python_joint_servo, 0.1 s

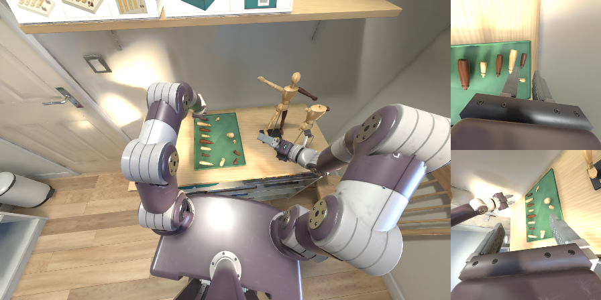R joints 21 -2 47 123 -77 -63 -113, 403 -111 263, 59 71 -39, 25 -62 -74, 94. L joints 3 27 40 72 -57 13 -35, 615 257 162, 53 21 -82, 84 1 55, 30. Torso joints 756. Base. Camera 10 10 796, 51 8 -85, 15 -99 0
right.servo_j([0.362, -0.038, 0.813, 2.141, -1.336, -1.107, -1.969])
right.gripper.move(0.094)
left.servo_j([0.049, 0.475, 0.703, 1.255, -0.999, 0.221, -0.618])
left.gripper.move(0.030)
torso.move(0.756)
base.move(0.000, 0.000, 0.000)

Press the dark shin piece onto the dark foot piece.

right.servo_j([0.363, -0.040, 0.813, 2.142, -1.338, -1.109, -1.969])
left.servo_j([0.071, 0.767, 0.343, 1.304, -0.619, 0.420, -1.009])
